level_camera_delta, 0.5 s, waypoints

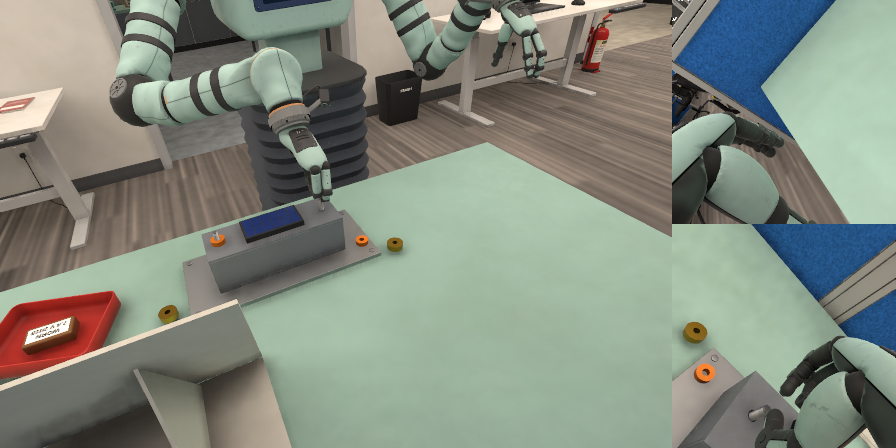R -58 337 526, 0 100 0, 40 -1 -92, 7, tips 15 25 91, 15 54 92, 5 36 62. L 336 239 800, 0 100 0, -40 0 92, 81, tips 13 10 103, 18 -89 104, 3 -90 105. Base. Camera 1293, -5 60 80, 100 9 0

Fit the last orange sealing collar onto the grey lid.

R559536494494500515514t499491500i498509500m500500500 L501500500500500500500 B500500500
